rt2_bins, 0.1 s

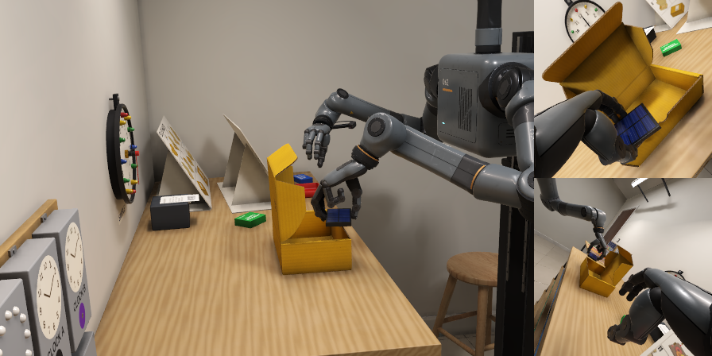R 437 -301 961, 25 43 -86, 44 74 50, 58, tips 16 9 124, 27 83 124, 6 83 124, -13 40 67. L 488 153 923, 0 0 -100, -96 28 0, 53, tips 17 -14 124, 27 -83 125, 6 -83 125, -13 -42 57. Base. Camera 821 1446 1331, -12 -96 -23, -99 14 -5

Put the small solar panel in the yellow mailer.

0 128 128 128 128 128 128 102 128 128 128 128 128 128 128 128 128 128 128 128 129 109 128 128 128 141 154 127 128 128 129 128 127 128 129 127 128 127 128 128 128 128
